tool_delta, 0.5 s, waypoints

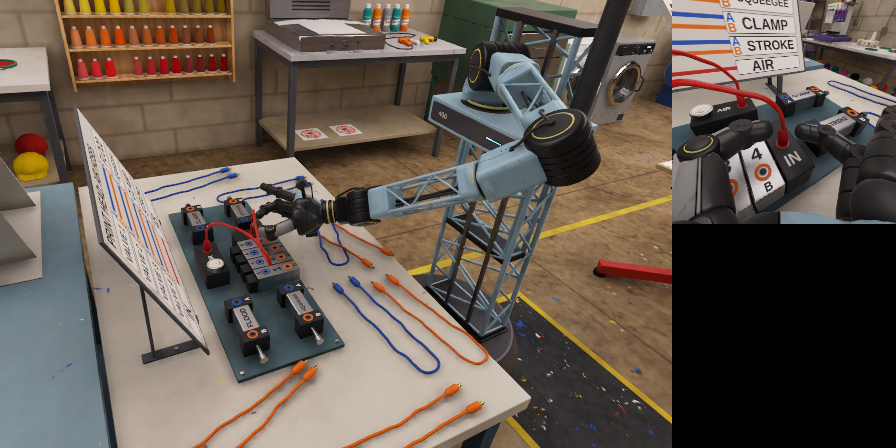R -151 655 1013, -97 23 3, 3 1 100, 26, tips 0 -26 159, 30 124 158, 0 24 160, -30 124 157. Base. Camera 746, 4 54 84, 100 -8 0

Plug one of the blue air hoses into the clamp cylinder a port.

R557508404493463493501t500499499i500501499m500500500r500501500 B500500500
